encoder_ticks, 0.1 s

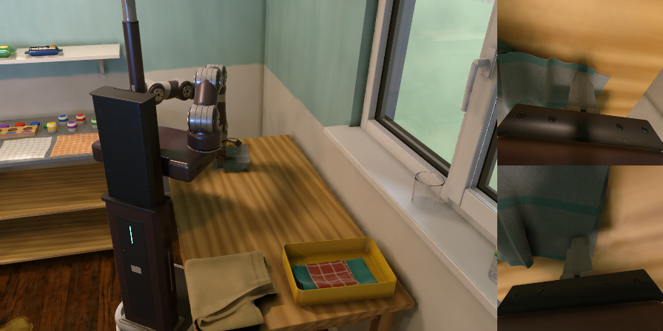R joints -17 47 41 83 16 3 -119, 423 -76 16, 9 5 -99, -86 -50 -10, 0. L joints -19 87 0 47 0 42 -35, 582 6 16, 6 -2 -100, 81 58 4, 0. Torso joints 749. Base. Camera -1283 -915 1074, 81 33 -49, 38 -92 1
1858,2588,2510,2987,2227,2088,694,0,1828,3039,2051,2580,2049,2527,1650,0,749,0,0,2048

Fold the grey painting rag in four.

1863,2619,2455,3027,2139,2086,741,0,1828,3040,2052,2580,2050,2525,1649,0,749,0,0,2048
